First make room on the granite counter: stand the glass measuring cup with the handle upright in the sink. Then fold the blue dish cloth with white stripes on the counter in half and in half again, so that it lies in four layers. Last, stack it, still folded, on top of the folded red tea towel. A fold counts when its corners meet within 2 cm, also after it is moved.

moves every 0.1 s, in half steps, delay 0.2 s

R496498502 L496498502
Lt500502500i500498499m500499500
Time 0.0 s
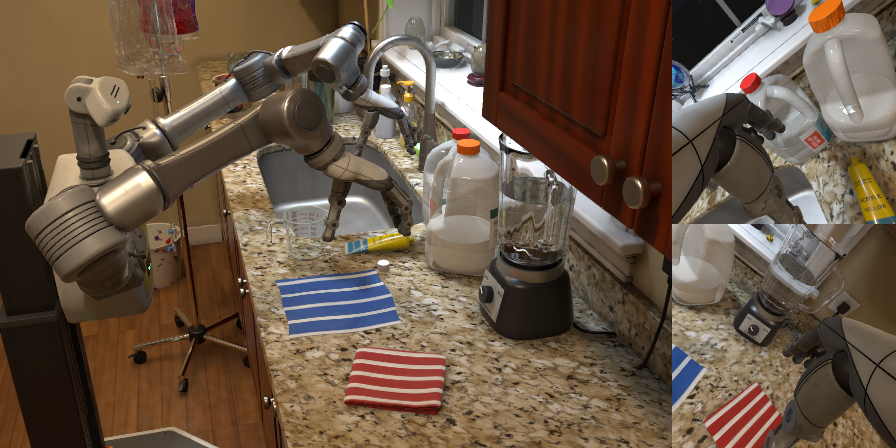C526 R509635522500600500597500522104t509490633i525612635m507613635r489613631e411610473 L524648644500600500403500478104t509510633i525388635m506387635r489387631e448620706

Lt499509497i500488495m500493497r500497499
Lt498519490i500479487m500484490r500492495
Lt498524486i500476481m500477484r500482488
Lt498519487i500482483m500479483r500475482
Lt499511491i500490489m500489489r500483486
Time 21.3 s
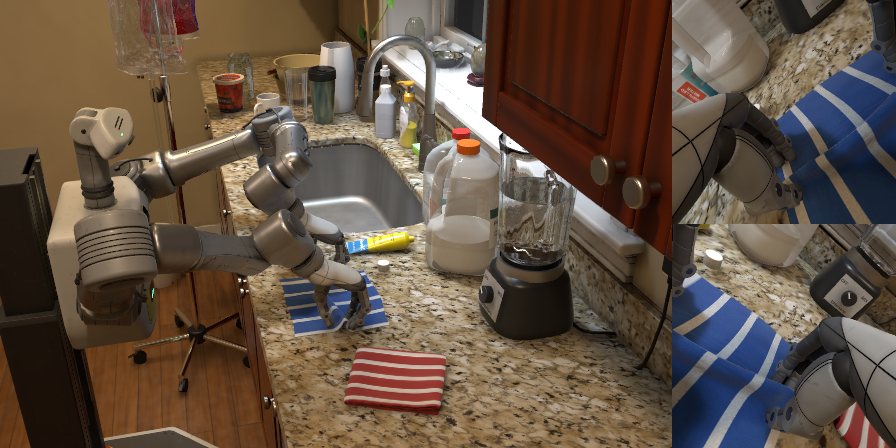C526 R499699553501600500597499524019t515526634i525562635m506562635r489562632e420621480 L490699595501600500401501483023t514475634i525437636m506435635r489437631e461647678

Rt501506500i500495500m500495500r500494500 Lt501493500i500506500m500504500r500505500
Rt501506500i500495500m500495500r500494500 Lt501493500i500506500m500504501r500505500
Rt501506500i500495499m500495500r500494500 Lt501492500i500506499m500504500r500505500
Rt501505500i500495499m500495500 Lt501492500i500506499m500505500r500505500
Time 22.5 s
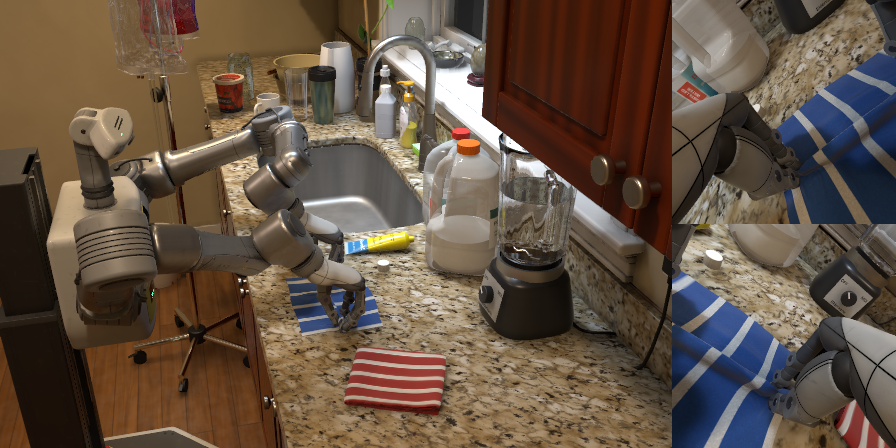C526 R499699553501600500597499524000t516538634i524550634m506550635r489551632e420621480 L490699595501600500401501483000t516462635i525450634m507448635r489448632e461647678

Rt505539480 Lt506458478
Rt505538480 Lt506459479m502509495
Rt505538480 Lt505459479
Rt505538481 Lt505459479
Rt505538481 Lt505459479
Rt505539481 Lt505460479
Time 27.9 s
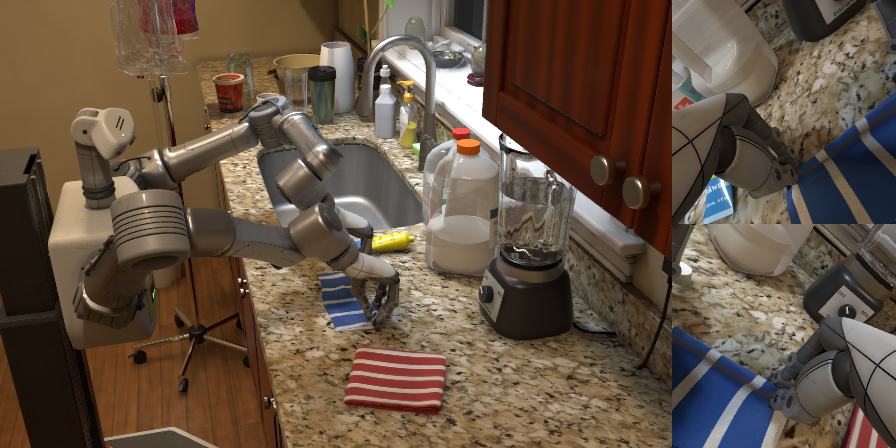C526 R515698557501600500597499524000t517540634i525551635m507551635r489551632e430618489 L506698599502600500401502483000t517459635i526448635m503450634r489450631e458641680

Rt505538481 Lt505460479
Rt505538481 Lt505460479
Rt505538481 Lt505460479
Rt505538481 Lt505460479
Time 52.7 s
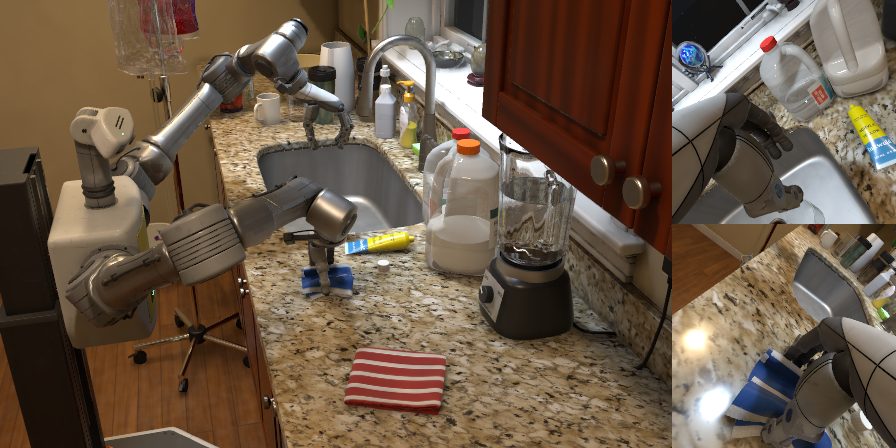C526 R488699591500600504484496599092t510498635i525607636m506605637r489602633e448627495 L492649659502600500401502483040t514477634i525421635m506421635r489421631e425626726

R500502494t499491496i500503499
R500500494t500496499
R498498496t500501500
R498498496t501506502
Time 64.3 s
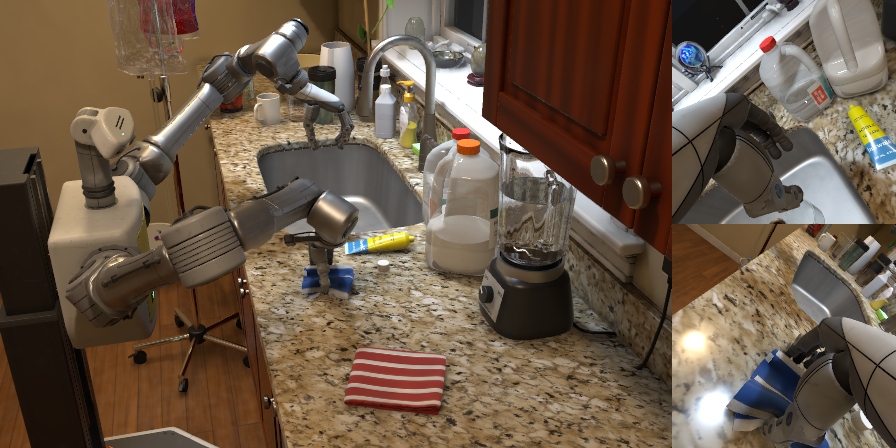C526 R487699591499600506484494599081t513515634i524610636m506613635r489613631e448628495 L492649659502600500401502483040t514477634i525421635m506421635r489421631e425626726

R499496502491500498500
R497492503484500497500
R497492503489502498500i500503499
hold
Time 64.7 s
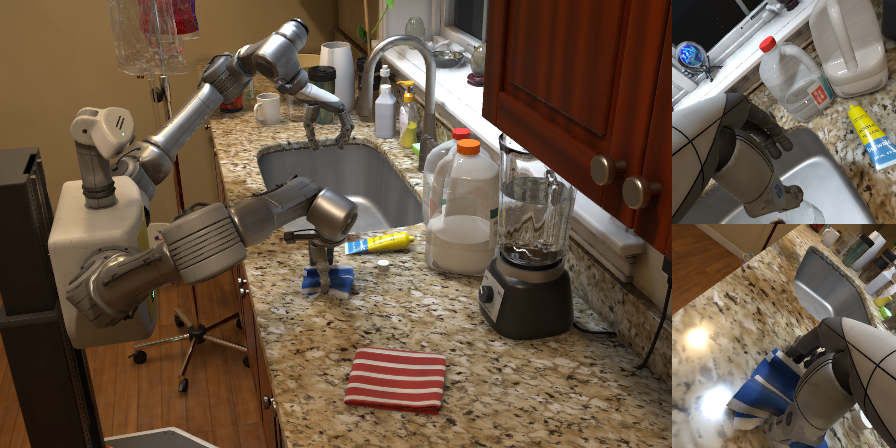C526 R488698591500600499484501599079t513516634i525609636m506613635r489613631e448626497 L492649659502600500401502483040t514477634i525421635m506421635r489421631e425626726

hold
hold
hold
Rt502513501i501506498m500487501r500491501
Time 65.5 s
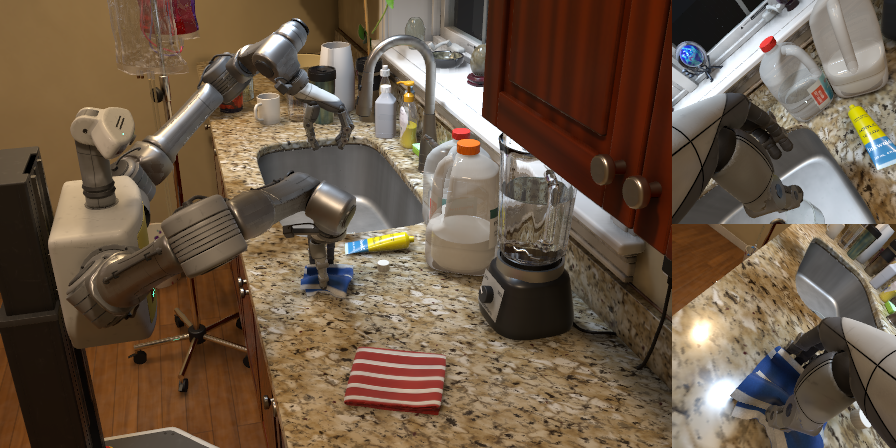C526 R488698591501600498485502599060t515532635i526616634m506600636r489601633e448625498 L492649659502600500401502483040t514477634i525421635m506421635r489421631e425626726

Ri500499500r500495499
Ri500497500r500497499
Ri500496501
Ri499493501
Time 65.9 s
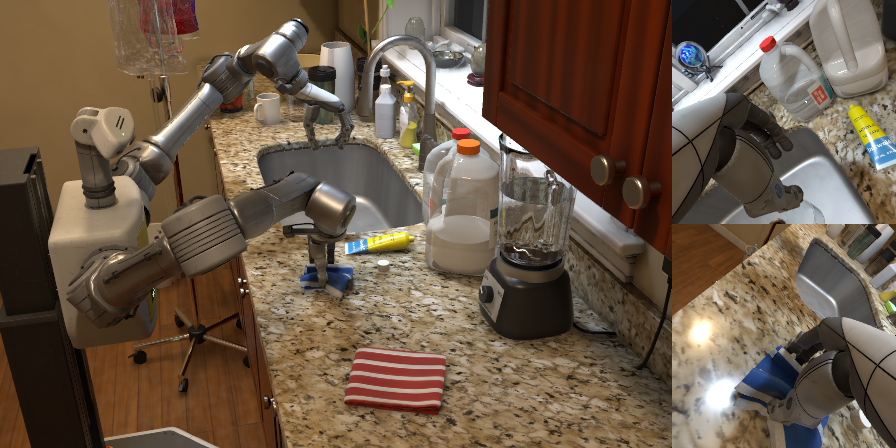C526 R488698591501600498485502599056t516534635i526614634m506599635r489594632e448625498 L492649659502600500401502483040t514477634i525421635m506421635r489421631e425626726

Ri499493501
hold
hold
hold
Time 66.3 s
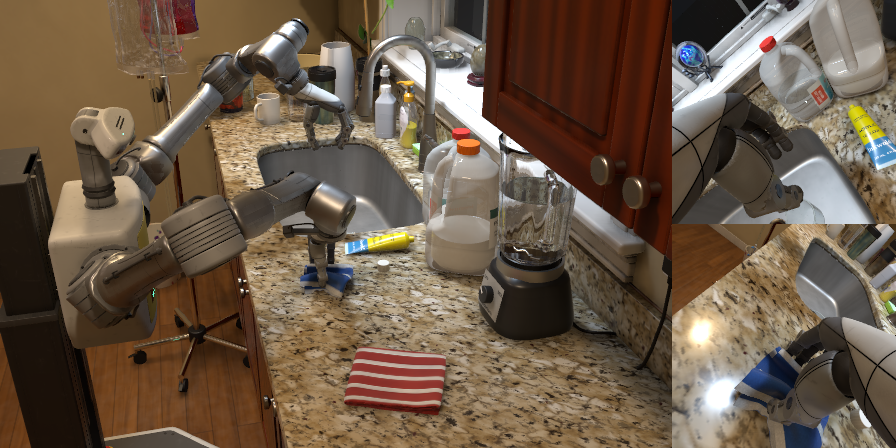C526 R488698591501600498485502599052t516534635i525606635m506599635r489593631e448625498 L492649659502600500401502483040t514477634i525421635m506421635r489421631e425626726

R497502500507500501500
R497506500514500502500
R497506500511500502500
hold
hold
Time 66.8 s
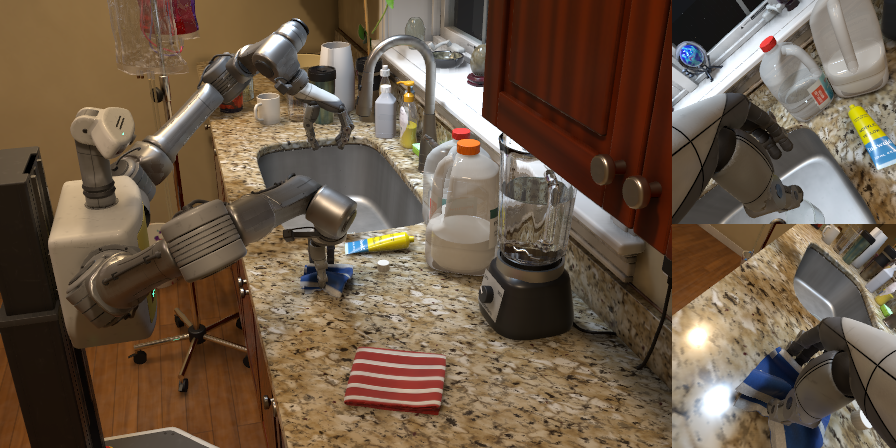C526 R487699591500600504485496599052t516534635i525606635m506599635r489593631e448627495 L492649659502600500401502483040t514477634i525421635m506421635r489421631e425626726

hold
Ri500509498m500515499r500513499
Ri501516495m499517499r499516499
Ri501516495m499517498r499516498
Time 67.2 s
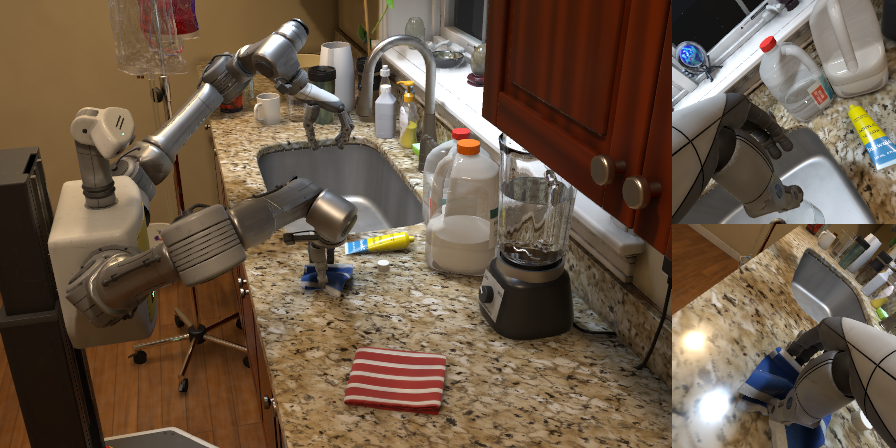C526 R487699592499600505485495599053t516534635i525606635m506600635r489594631e448627495 L492649659502600500401502483040t514477634i525421635m506421635r489421631e425626726

Ri501516493m500517496r498516496
Ri501515492m500515496r499513497
Ri501513492m500511497r499509498
Ri501510494m500507499r500506499
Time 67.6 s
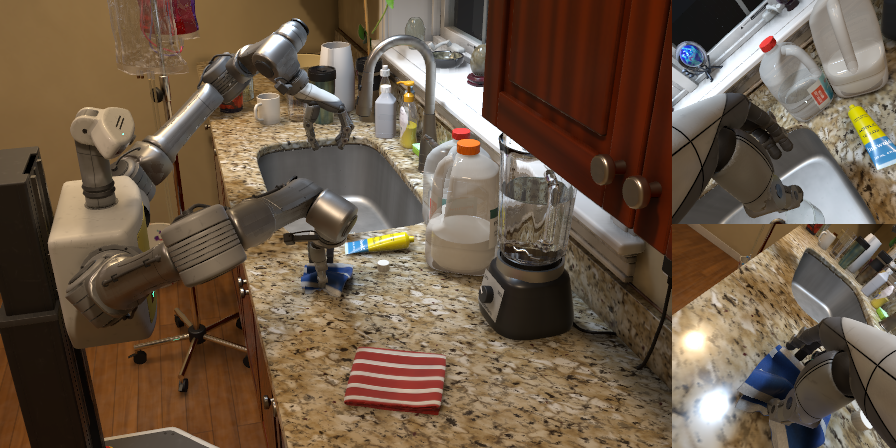C526 R487699592499600505485495599076t516534635i526628628m506625632r487617628e448627495 L492649659502600500401502483040t514477634i525421635m506421635r489421631e425626726

Rm500506499r500505499
Rm500506499r500505499
Ri500501499m500506499r500504499
Rm500504499
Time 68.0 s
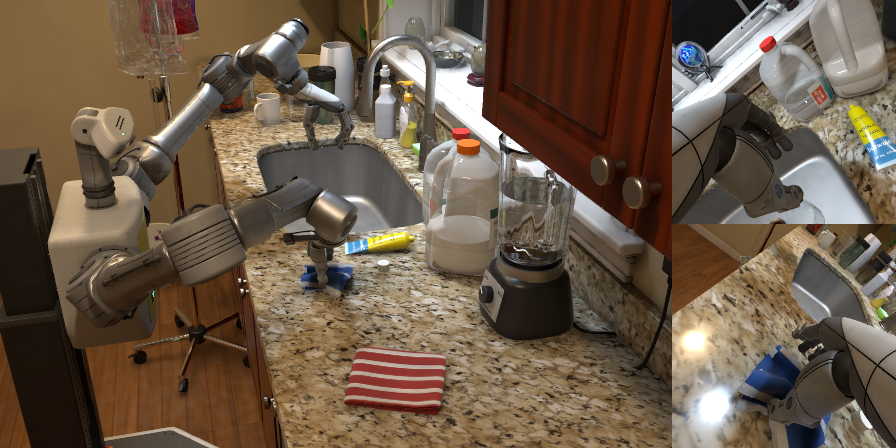C526 R487699592499600505485495599087t516534635i527639621m506636630r487626627e448627495 L492649659502600500401502483040t514477634i525421635m506421635r489421631e425626726

Ri501503498
R498500499503500500500
R500500497511506502500
R500500494520512502500i500499500
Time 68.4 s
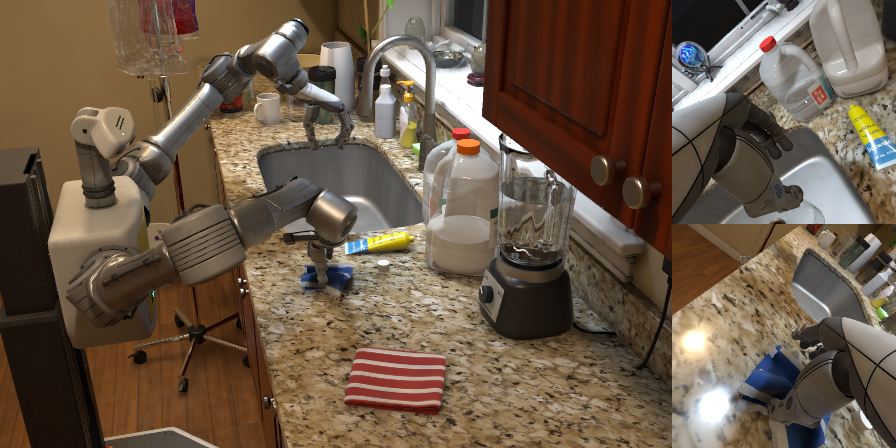C526 R487699592499600505485495599090t516534635i528641619m506641629r487629626e447628495 L492649659502600500401502483040t514477634i525421635m506421635r489421631e425626726

R499498492524514503500
R499500492526516501500
R499500492526516501500i500501500
R498498493526516501500t500500499
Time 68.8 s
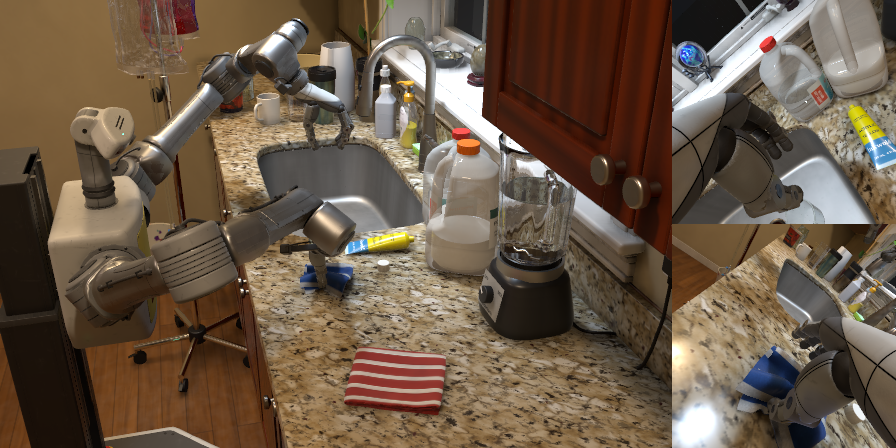C526 R488698591499598522495478597089t516535634i528639620m506641629r487629626e444632487 L492649659502600500401502483040t514477634i525421635m506421635r489421631e425626726

R498498493524516500500t500499500
R498498493525516498500
R498498493527514497500t500499500e481522473
R498500493524514497500t500500499
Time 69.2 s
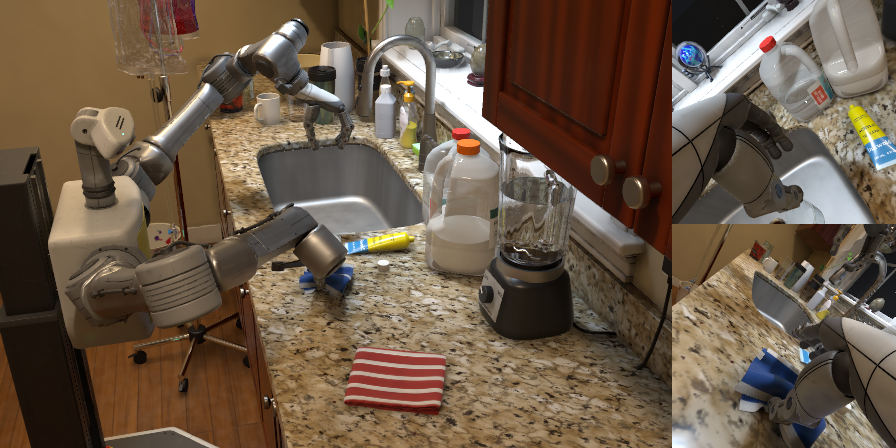C526 R488698590503592540507460591089t516535634i528640620m506641629r487629626e439638479 L492649659502600500401502483040t514477634i525421635m506421635r489421631e425626726

R497500497514510499500
R497498500t500501500
Rt500501500
Rt500502499
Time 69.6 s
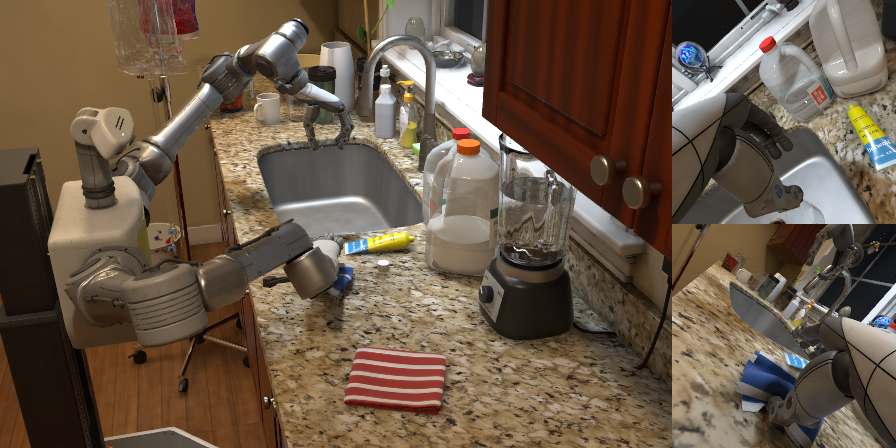C526 R488698589507586550513450586089t516536633i528640620m506641629r487629626e436640476 L492649659502600500401502483040t514477634i525421635m506421635r489421631e425626726

hold
Rt500501499i499497502m500494502r501496502
R497498500t500501499i499489507m501483507r502484506
Rt500502499i499485509m501483507r501484506
Ri501485508m501483505r500483505
Ri503484507m501483504r500483503
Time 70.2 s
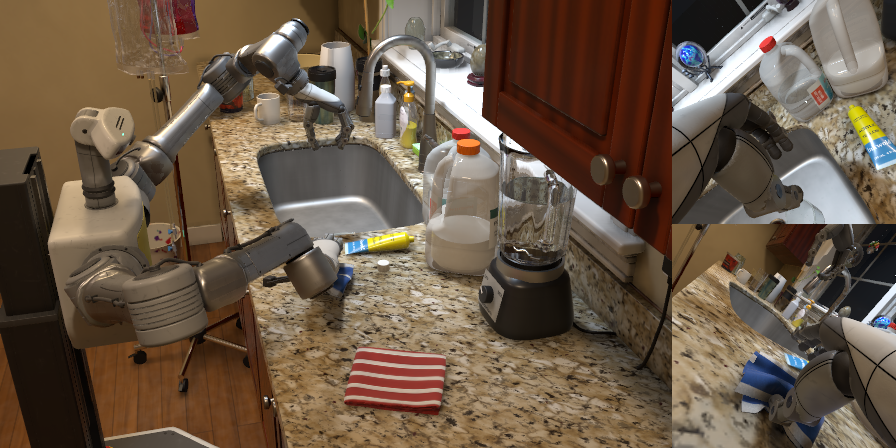C526 R488698589507587550512450586077t517538632i527633625m506629634r488618630e436640476 L492649659502600500401502483040t514477634i525421635m506421635r489421631e425626726

Rt500501499i502484506m501483503r500483502
Ri500484505m500483502r500483501
Ri499483504m500483501r500483500
Ri499483502m500483499r501484499
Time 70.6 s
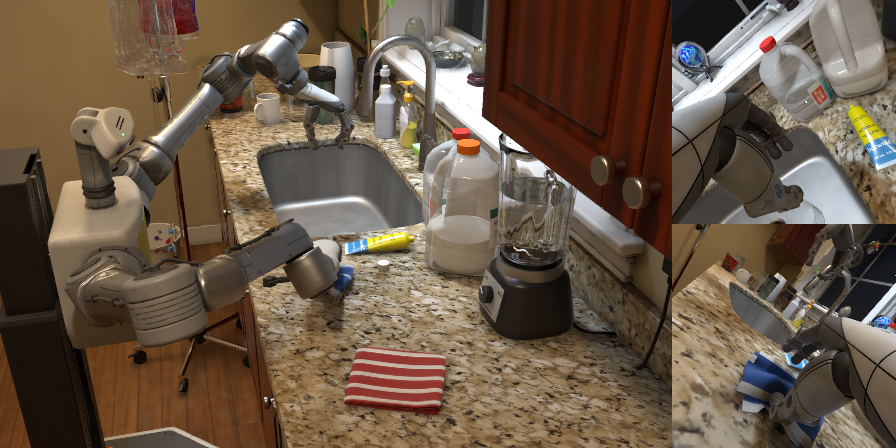C526 R488698589507587550512450586053t517540631i529612634m507607639r488596634e436640476 L492649659502600500401502483040t514477634i525421635m506421635r489421631e425626726

Ri498483501m500483498r501487498
Ri498483500m499483497r500491497
Ri498484499m499485497
Rt500499501i498486498
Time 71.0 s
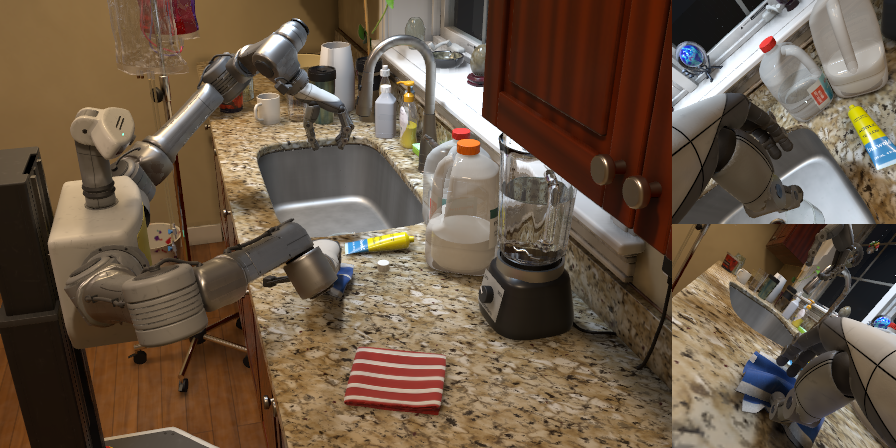C526 R488698589507587550512450586030t517540630i527589637m507584638r489576633e436640476 L492649659502600500401502483040t514477634i525421635m506421635r489421631e425626726

Rt499497502
R497500503t499495503
R497502503i500499500
R497504503497500500500
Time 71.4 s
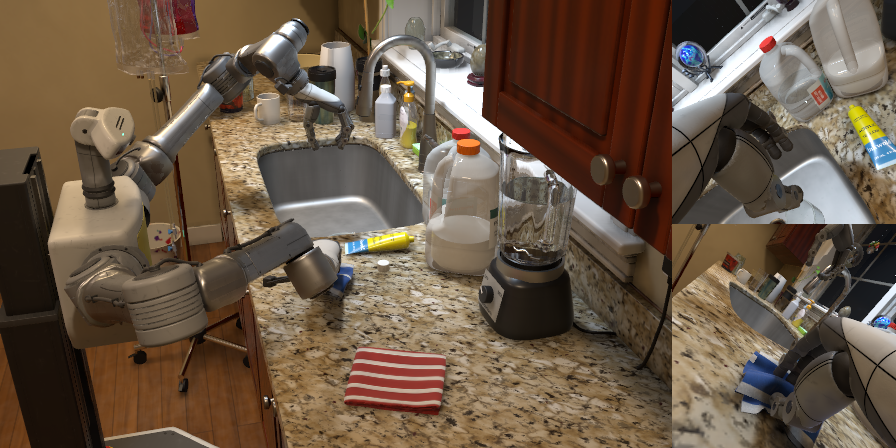C526 R488698589507587550512450586018t517538632i525573635m506572635r488573631e436640476 L492649659502600500401502483040t514477634i525421635m506421635r489421631e425626726

R497504503492500501500
R498504509483500501500
R498504511473500503500
R498502511469500505500t499495502
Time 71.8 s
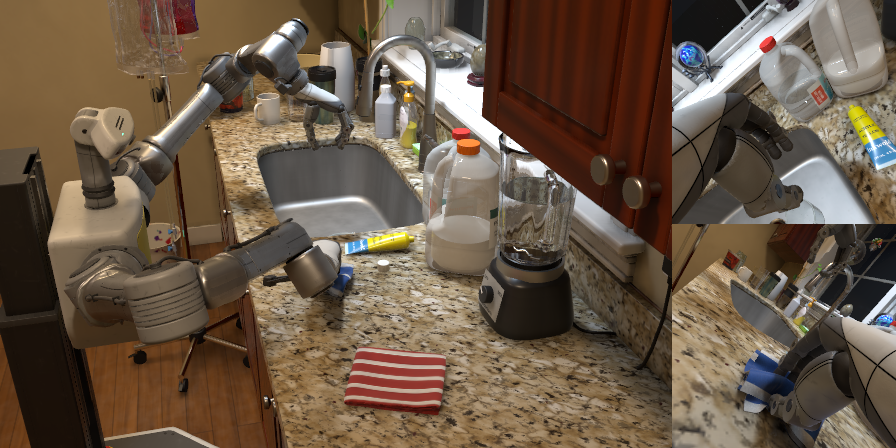C526 R488698589507589546513454588017t517539633i525572635m506572635r488573631e437637478 L492649659502600500401502483040t514477634i525421635m506421635r489421631e425626726

R499502510469500505500t499494502
R499504507473500503500t499495502
R498504506479500503500e512472535
R497504503486500501500
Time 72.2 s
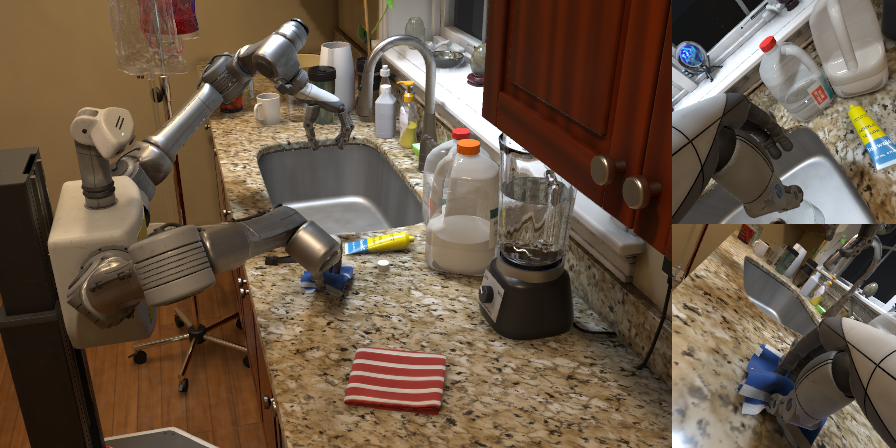C526 R488699591503597526514474596017t517539633i525572635m506572635r488573631e438626488 L492649659502600500401502483040t514477634i525421635m506421635r489421631e425626726

hold
hold
R499504502492500501500e509498511
R499504504485500502500
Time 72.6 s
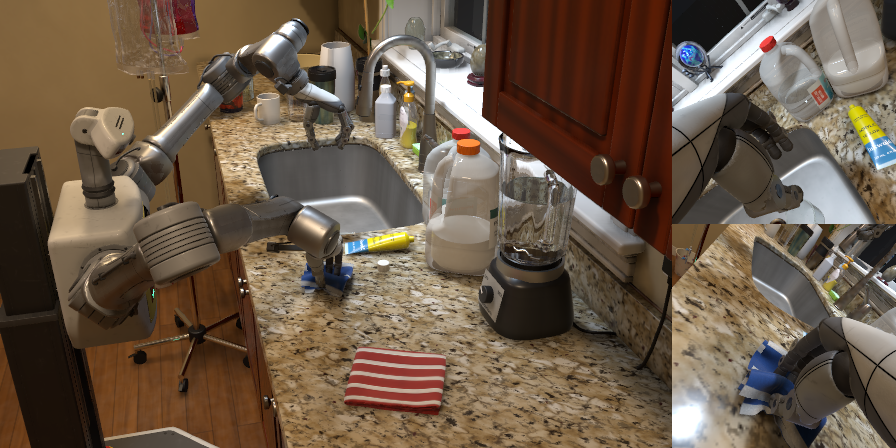C526 R488699591503598518514482597017t517539633i525572635m506572635r488573631e439624490 L492649659502600500401502483040t514477634i525421635m506421635r489421631e425626726

R499504504487500502500
hold
hold
hold
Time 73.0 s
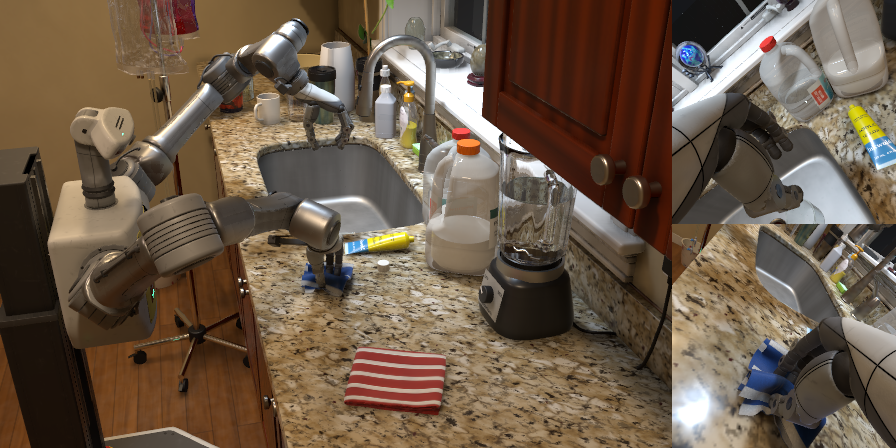C526 R489699591501599510514490598017t517539633i525572635m506572635r488573631e440621494 L492649659502600500401502483040t514477634i525421635m506421635r489421631e425626726

Ri500511500m500511500r500512501
Ri499517502m500513502r501516502
Ri499517501m500514502r501516502
Ri500517500m500514501r500515500
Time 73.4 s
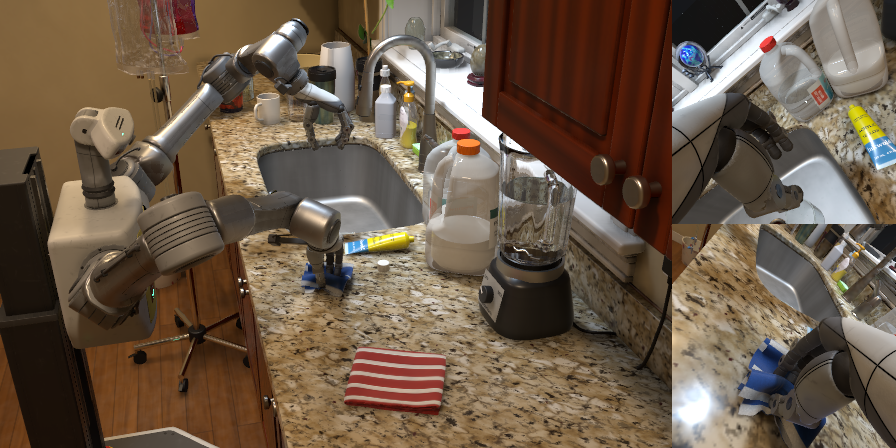C526 R489699591501599510514490598024t517539633i525579636m506578635r488580632e440621494 L492649659502600500401502483040t514477634i525421635m506421635r489421631e425626726

Ri501514499m500512500r500513499
Ri501510499m500512499r500511498
Rm500509498
hold
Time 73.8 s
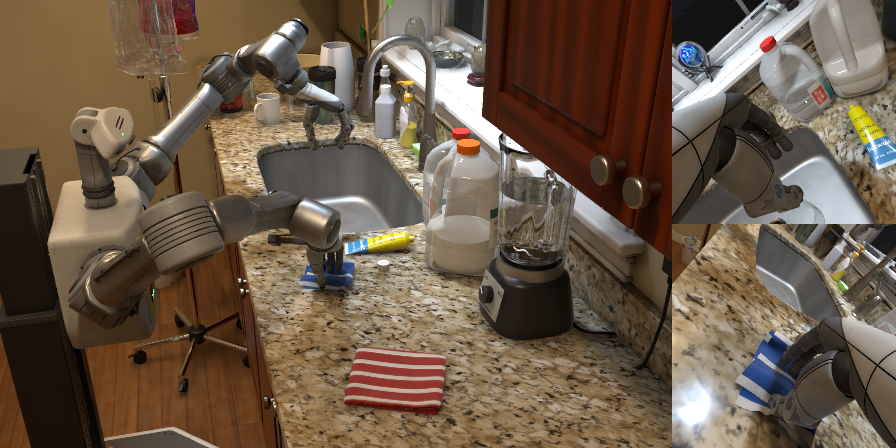C526 R489699591501599510514490598043t517539633i525600636m506596637r489600633e440621494 L492649659502600500401502483040t514477634i525421635m506421635r489421631e425626726

hold
hold
R498486499
R496470502
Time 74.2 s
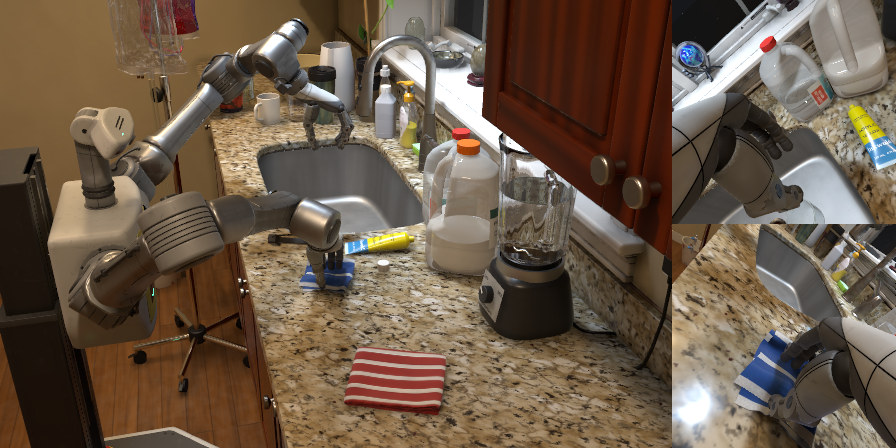C526 R489699591501600510514490598048t517538634i525603636m506603635r489604631e440621494 L492649659502600500401502483040t514477634i525421635m506421635r489421631e425626726

R494464516497500500500e502496507
R490470529494498500500e513492522
R488482540492498501500e522486535
R487490548489498501500e527486545
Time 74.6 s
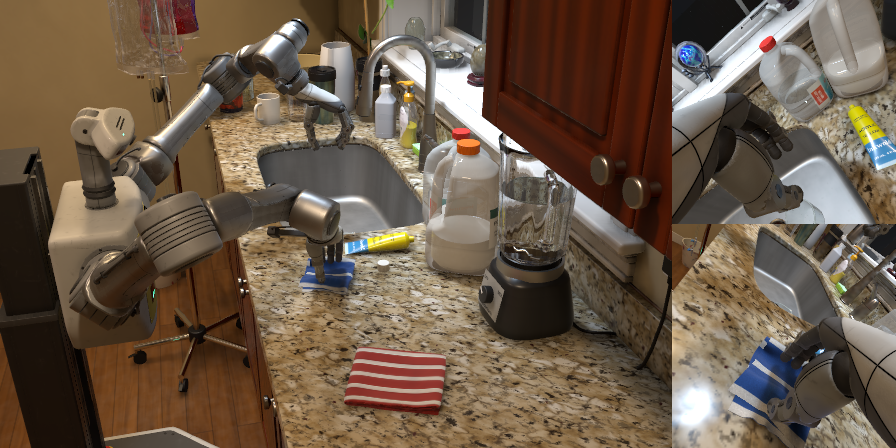C526 R488694593501600508514492599052t516534635i525603636m506603635r489604631e440620495 L492649659502600500401502483040t514477634i525421635m506421635r489421631e425626726

R487494548489498501500e527488548
R489494543489498501500e523488547
R492494525
R495498509
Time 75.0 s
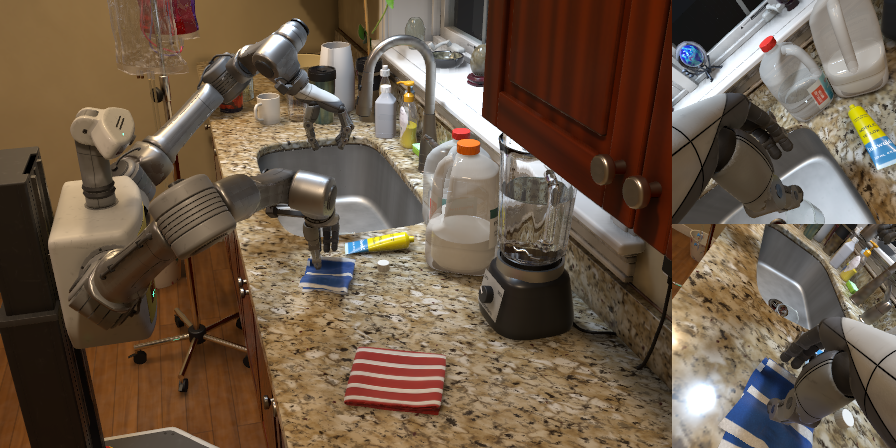C526 R486692602500600500513500599052t516534635i525603636m506603635r489604631e445617505 L492649659502600500401502483040t514477634i525421635m506421635r489421631e425626726

hold
hold
R498498499
hold
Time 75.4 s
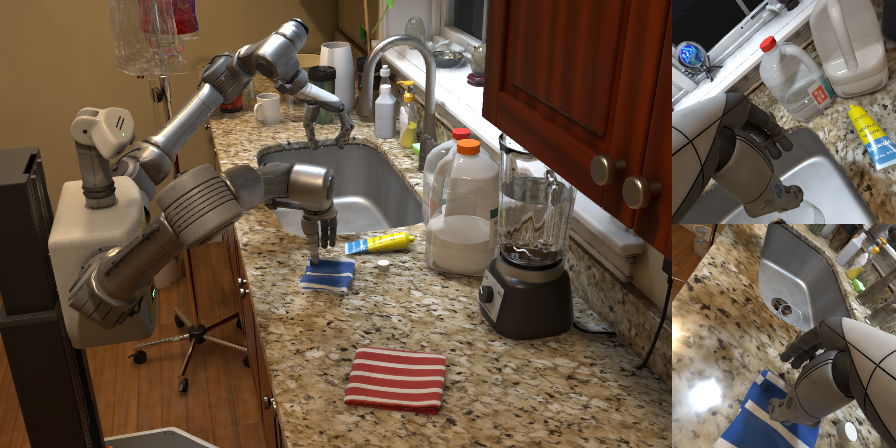C526 R485691605500600498512502599052t516534635i525603636m506603635r489604631e445616506 L492649659502600500401502483040t514477634i525421635m506421635r489421631e425626726

hold
R498498499
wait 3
R497498500500502500500t500497500i500498500m500496501r500497500
R499500502i500495500m500493501r500493500
R499500502500502500500i500492500m500490500r500490500
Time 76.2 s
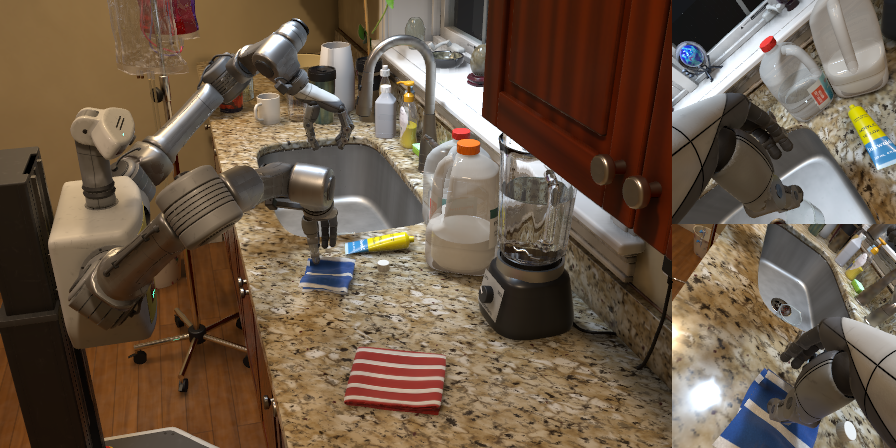C526 R485691604500600498512502599052t516534635i525603636m506603635r489604631e445616506 L492649659502600500401502483040t514477634i525421635m506421635r489421631e425626726

R499500502500504500500i500490500m500489500r500490500e507506501
R496500502t500499500i500490500m500489500r500490500e508510497
R497500500500502500500t500500499i500490500m500490500r500490500e508508499
R497500500500502500500i500490500m500490500r499489500e506504502
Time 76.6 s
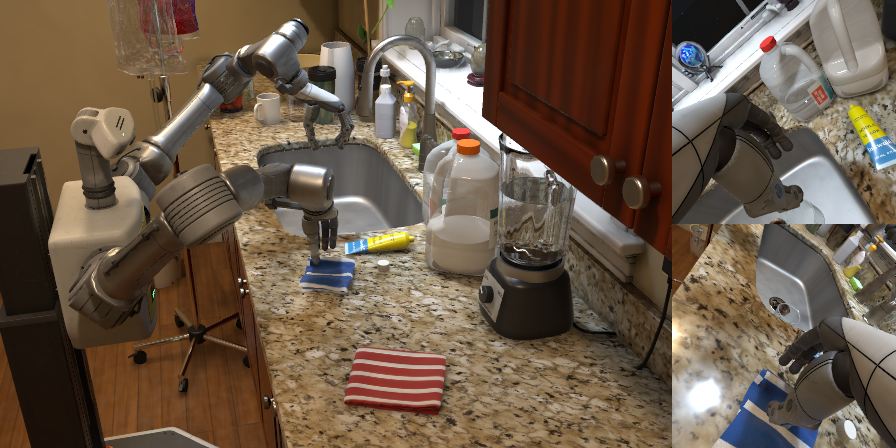C526 R486691605500600498515502599043t515532635i525592636m506590636r489592631e446617505 L492649659502600500401502483040t514477634i525421635m506421635r489421631e425626726

R497500503500502500500i500490500m500489500r499489500e505500504
R497500503500502500500i500489500m500489500r500489500e503500505
R499500502500504500500t500500501m500494500r500495500e502498504
R497500500i500493500m500495500r500495500
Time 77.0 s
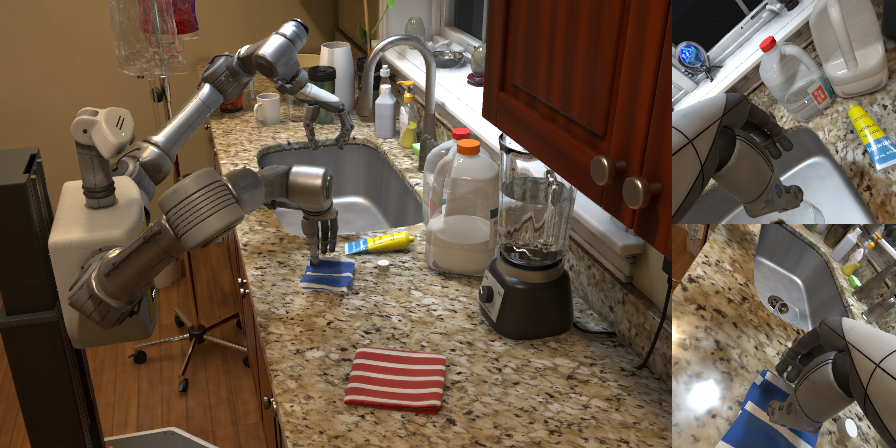C526 R485692605499600498516502599030t516532634i525579636m506576636r488578631e446617505 L492649659502600500401502483040t514477634i525421635m506421635r489421631e425626726

R496500502500502500500t500501499i500496499m500498499r500496500
R497500503500502500500t501512496i499491497m500494498
Rt500499500i500498500m500499500
R500498500501502498500
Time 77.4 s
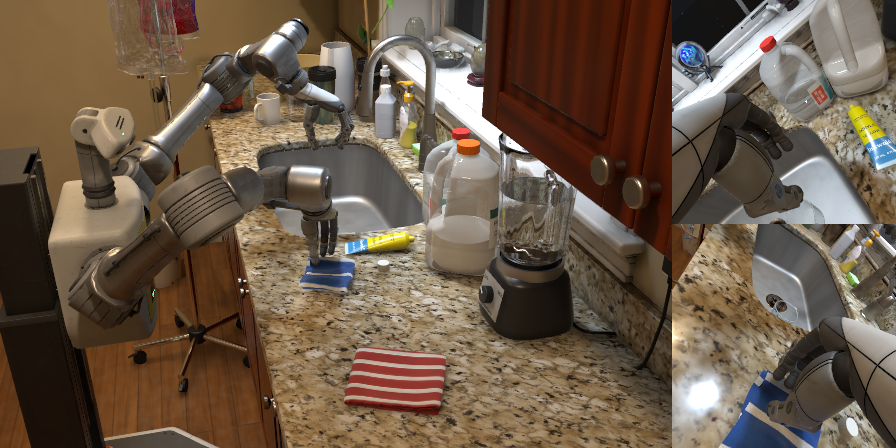C526 R485692606499600498518502598021t516533634i525570635m506570635r489571631e446616506 L492649659502600500401502483040t514477634i525421635m506421635r489421631e425626726

R498498499t499494502
Ri500501500
hold
R497502500
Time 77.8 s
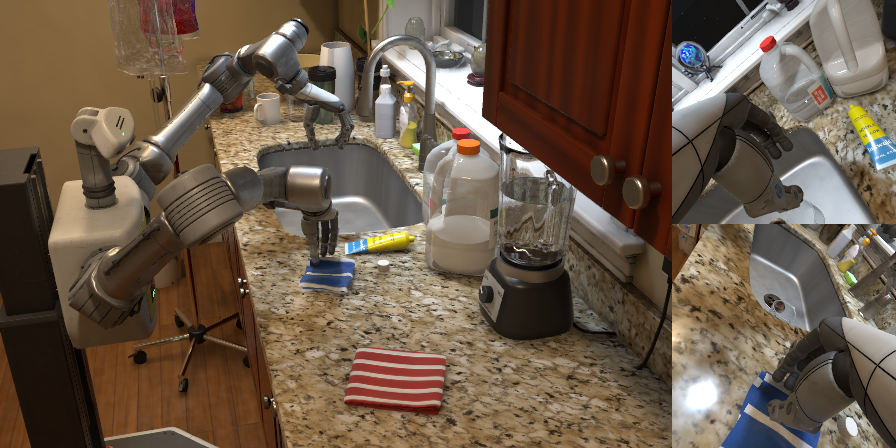C526 R485692606500600499519501598021t515532634i525569636m506569635r489570631e445616506 L492649659502600500401502483040t514477634i525421635m506421635r489421631e425626726

R497512500
R497524497501500498500
R497530497504500498500
R497528497
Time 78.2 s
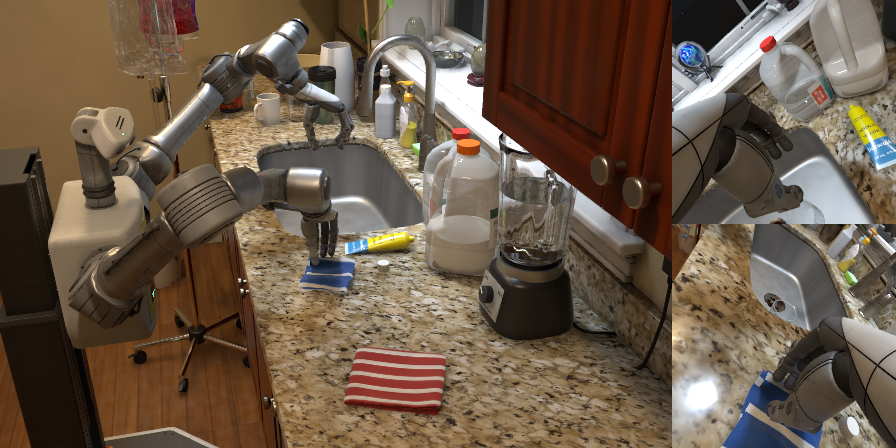C526 R485694606500600499519501598022t515532634i525570635m506569635r489570631e446616506 L492649659502600500401502483040t514477634i525421635m506421635r489421631e425626726

R497516497
hold
R498502499
hold
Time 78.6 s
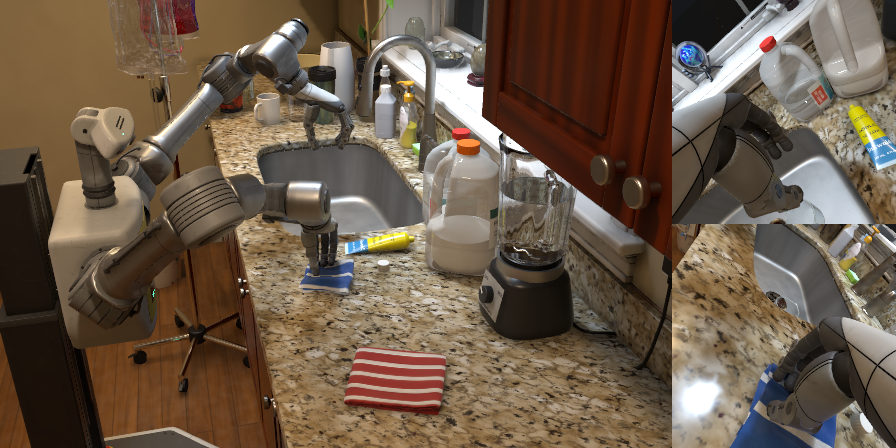C526 R485699605500600501519499598021t515532634i525570635m506569635r489570631e446617506 L492649659502600500401502483040t514477634i525421635m506421635r489421631e425626726

Rt499491500
Rt496475500
Rt495469500
hold
Rt498485499
